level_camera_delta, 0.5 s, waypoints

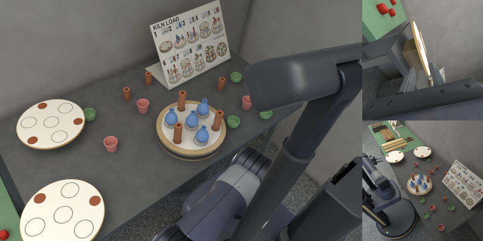R -216 901 221, -38 1 92, 0 -100 1, 36. Base. Camera 974, 5 75 65, 100 -7 0

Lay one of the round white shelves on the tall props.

R470500554501499500500 B500500500
